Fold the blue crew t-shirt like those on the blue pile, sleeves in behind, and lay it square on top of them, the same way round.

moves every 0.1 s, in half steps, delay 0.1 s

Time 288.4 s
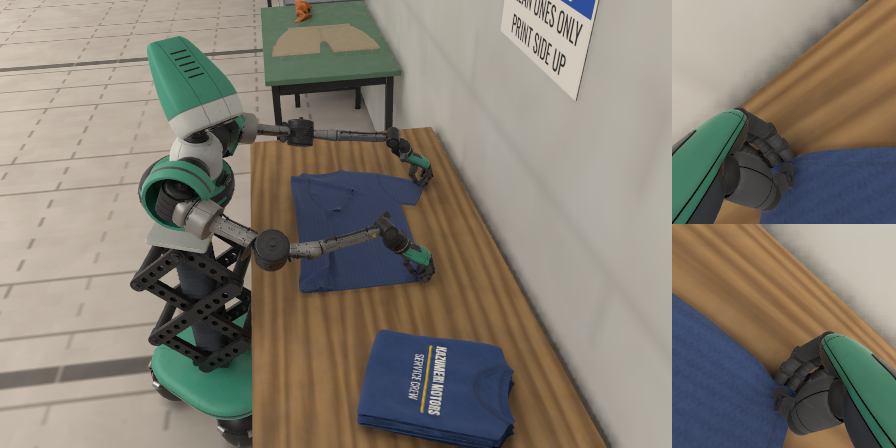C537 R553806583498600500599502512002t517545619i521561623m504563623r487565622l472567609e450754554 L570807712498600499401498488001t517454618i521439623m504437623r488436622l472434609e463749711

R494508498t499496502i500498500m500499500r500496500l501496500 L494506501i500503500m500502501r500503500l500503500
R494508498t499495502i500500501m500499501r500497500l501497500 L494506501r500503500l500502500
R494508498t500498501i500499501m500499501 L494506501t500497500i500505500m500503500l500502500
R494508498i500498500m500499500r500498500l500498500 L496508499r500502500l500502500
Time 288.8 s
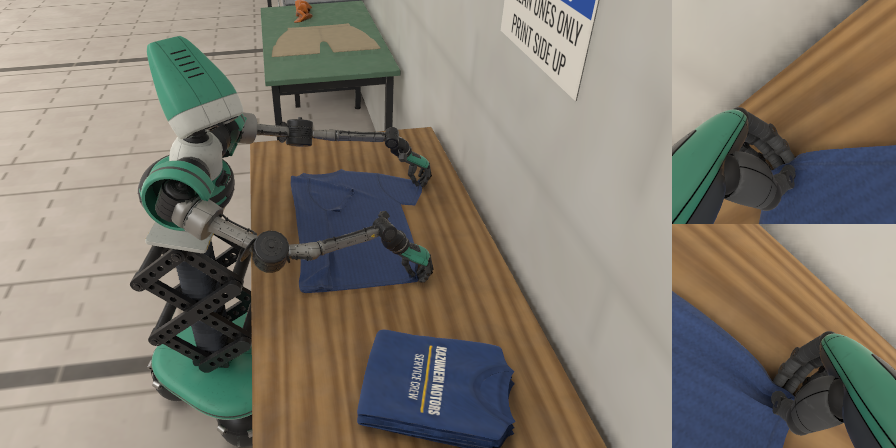C537 R552806583498600501599502512005t516541621i521560624m504562624r487560622l473561609e449754553 L569806711499600499401498487001t516456620i521441624m504439624r488440622l472438609e462750713

R494508498t500506498i500494498m500497499 L496508499t501490497i500508498m500504499r500502500l500502500
R494510498t501509497i499492498m500496499r500498500l500498500 L494508501t501491496m500504499r500503500l500503500
R494508498t502516493i499490497m500494499 L493508500t501489495i499510497m500505499
R494508498t502518491i499488496m500494498 Lr500502500l500502500
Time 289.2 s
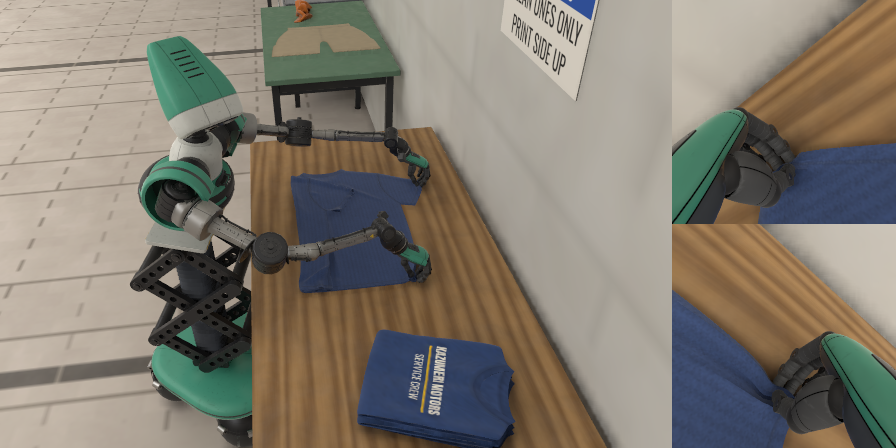C537 R551806583498600501599502512000t516543621i521559624m504559624r487558622l473559609e448755552 L569806711499600499401499488000t516455620i521441624m504442624r488443622l472441609e461750714

R494508498t503523488i499484494m500493497r500498500l500499500 L494508501t502482491i499515495m500506498
R494508498l500498500 L494508501m501506498r500502500l500502500
R494508498t503524487i500482493m501493497 L494508501t503477488i500518493m501508497
R492508497t504524487i500481493r500498500l500498500 L493508500t503476487i499519492r500502500
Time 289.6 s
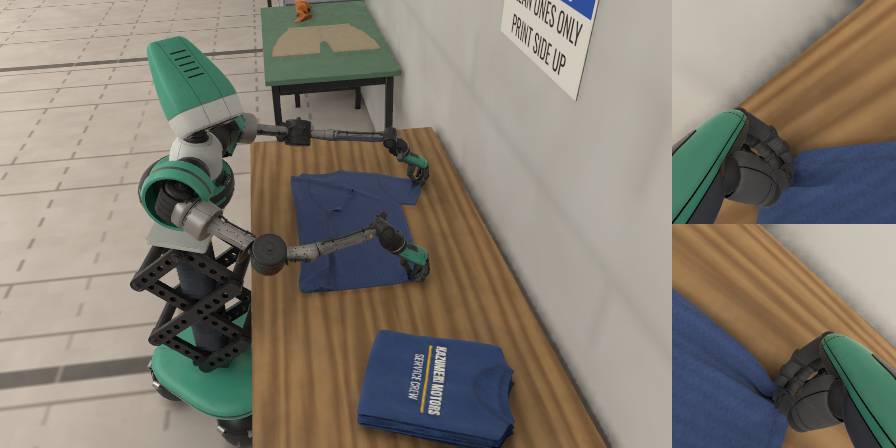C537 R550806583498600501599502512000t516545621i520559624m504557623r487556622l473558609e448755551 L568806711499600499401499488000t516454621i521441625m504443624r488445622l472443609e460751716

Rt504525486m501492497 Li499520492m500509496l501502500
Rl500499500 Lt503476486r500502500
R498510499i498480492r500499500l500499500
Rt504525486m500491497r500499500l500499500 Lm501509496l500501500
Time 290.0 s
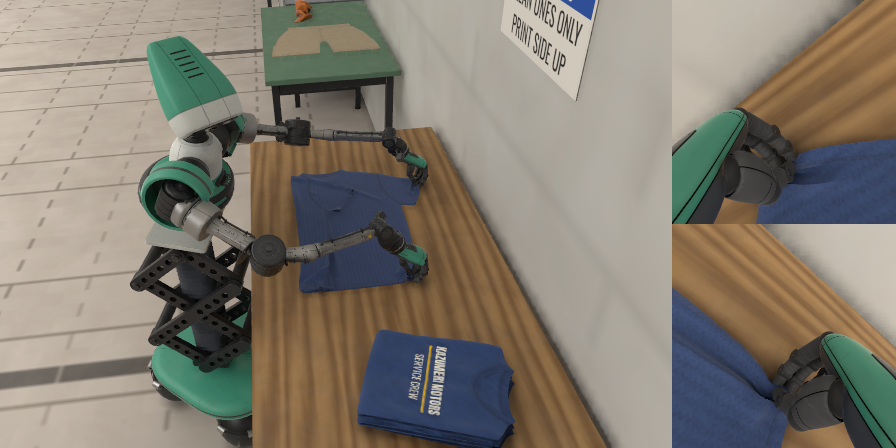C537 R550806583498600501599502512000t516545621i522559625m505556624r487554622l473556609e447755550 L567806711499600499401499487000t517452620i525442625m504445624r488447622l473445609e460752716

Rl500499500 Lt502476486i495519492
Rt504526486r500499500l500499500 L498506499
R498508499i498480491r500499500l500499500 Lr500501500
Rt504527485l500499500 Li496520491l500501500
Rm501491496r500499500
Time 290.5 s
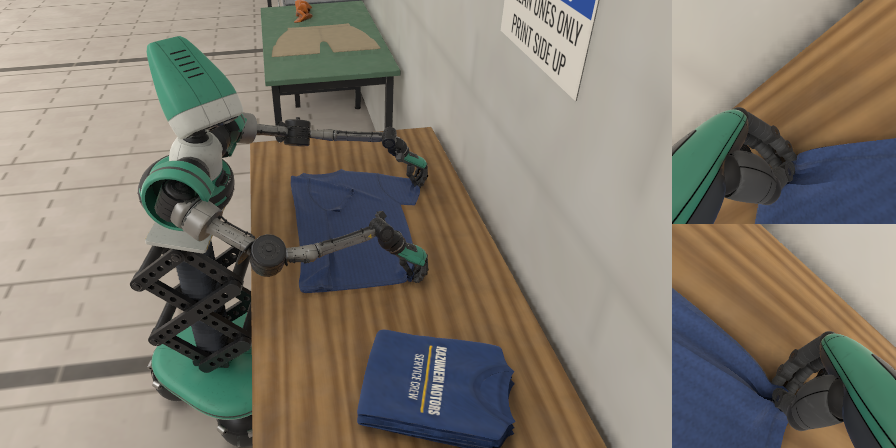C537 R550806583498600501599502512000t516545621i522559625m504556625r487553622l472555609e447755550 L567806711498600499401498488000t517452620i523442625m504445624r488448622l472446609e460752717

Ri497479492l500499500
L501508503i504522491
Ri499479491
R499510497t505528485i503478491m500491496r500499500
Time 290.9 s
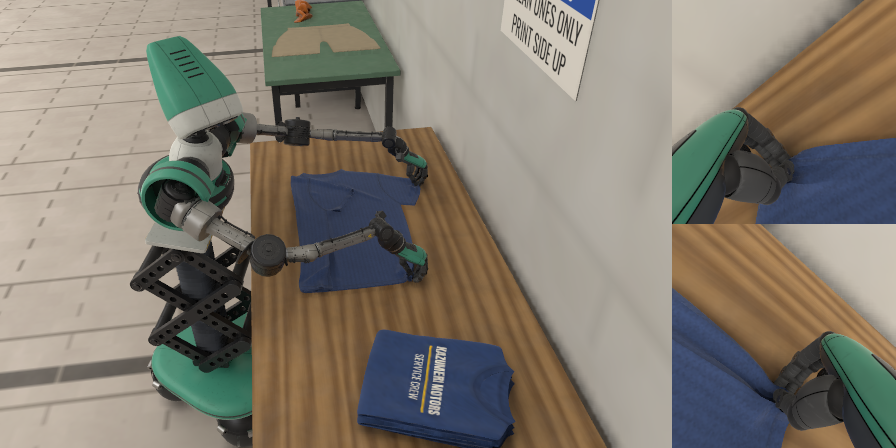C537 R550806583498600501599502512000t514545621i517559625m505555625r487552622l472554609e447755550 L567806711498600499401498488000t517451620i516440625m504444625r488449622l472447609e460752717

hold
Rm500490495l500499500
Rt505528484 L500506500
R499506497497500501500i503477490r500499500 L499498502500500500500
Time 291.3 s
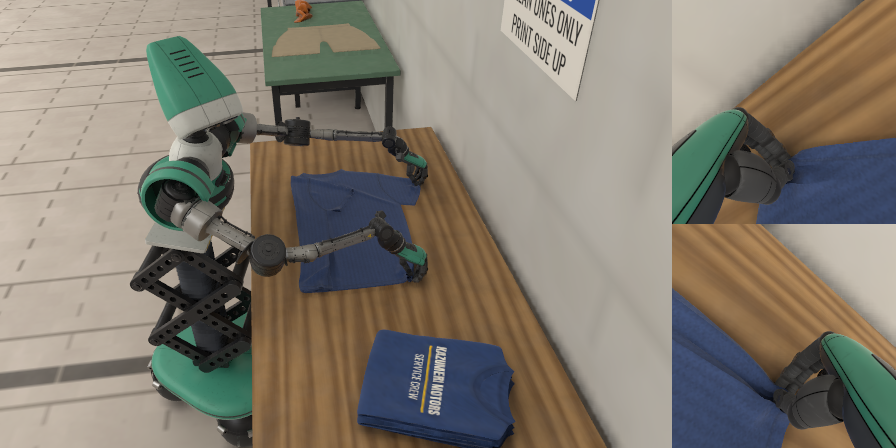C537 R550806583498600501599502512000t514545622i517559626m504555625r487551622l472553609e447755550 L567806711498600499401498488000t517451620i516440626m504444625r488449622l472447609e460752717

R499502494498500499500 L499486502501500498500
R499494494498500496500 L497468501502500497500
R495486497499500494500 L493454500501500496500
R494478498500500493500 L487444501501500496500
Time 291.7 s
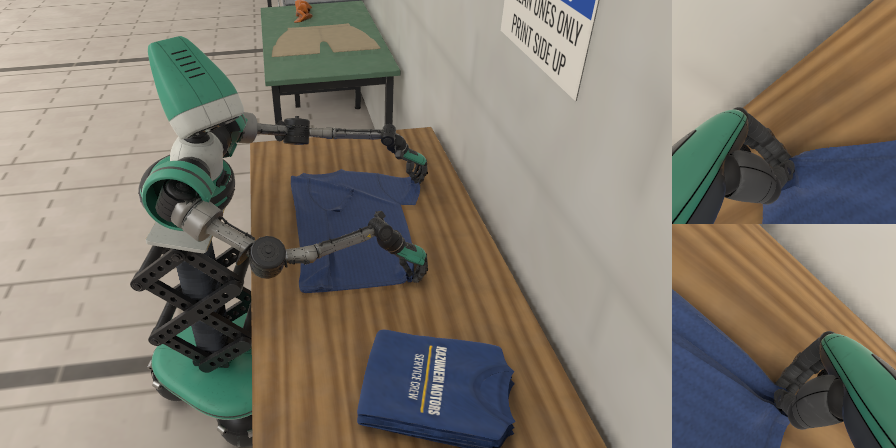C537 R550805582500600499599500512000t514545622i516559626m503555625r487550622l472552609e447756549 L567802711500600500401500488000t517451620i516440626m504445624r488449622l472447609e458752719

R491474499501500491500 L481442499501500496500
R488474499501500491500 L478440497501500496500
R487478498503500492500 L472440495501500496500m500509496
R483478496501500491500 L466440496500500493500
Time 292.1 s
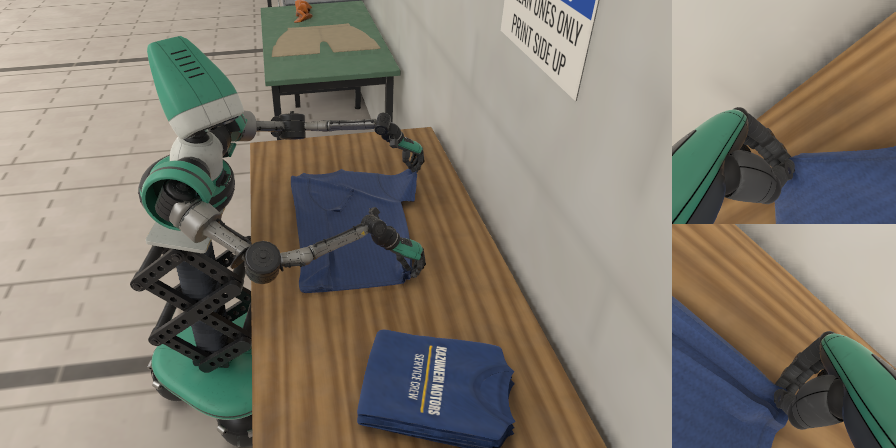C537 R548800582507600500599494512000t514545622i516559626m503555625r487550622l472552609e444756544 L563789711504600501401504487000t518450620i516440626m504445624r488449622l472447609e455750726

R481478496501500491500 L461444497500500493500
R480478498501500491500 L455446495501500496500t502477487i504524490r500501500
R478482497501500491500 L450450495501500496500e469484542
R475484497501500491500 L447452495501500496500l500501500e463482543
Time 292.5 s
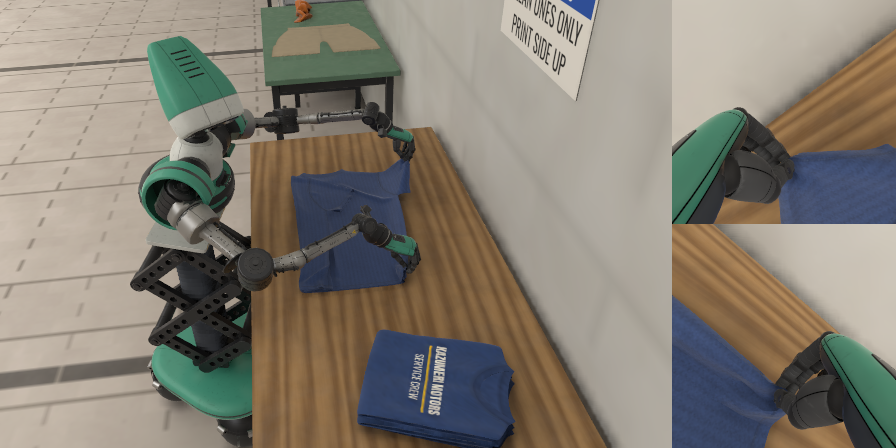C537 R544795582514599501598486512000t514545622i516559626m503555625r487550622l472552609e440757538 L554777710509600502401509487000t517450620i515439626m503448624r488449622l472447609e448749735

R475486497501500491500 L444456493499500494500m502507497e463484540
R475488497503500492500 L441462493499500494500i504525490e459484538
R473492496502500494500 L441470493501500496500
R476494496500500493500 L444472493501500496500t500477486i501526489r500501500
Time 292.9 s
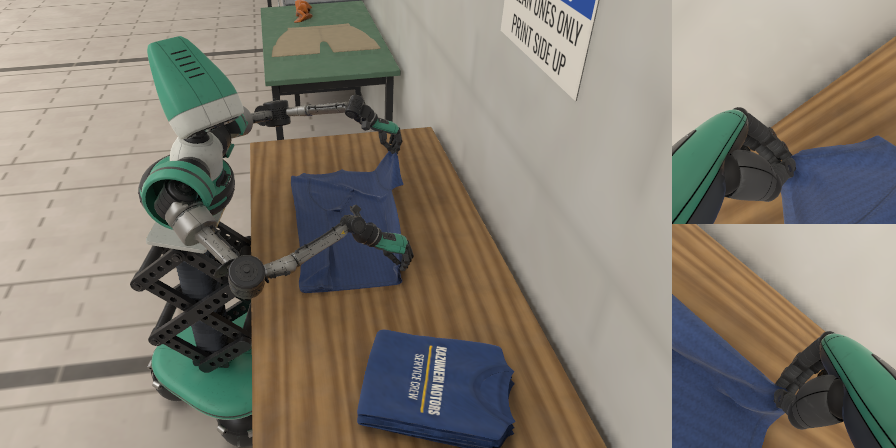C537 R539792581520598502597480512000t514545622i516559626m503555625r487550622l472552609e435758533 L542768708514599502402514487000t521449620i522439627m505451623r488450622l472448609e440745744

R478496497500500493500 L450480492i495526489l500501500
L469488496500502500500t498478487m500502499
hold
R500500500
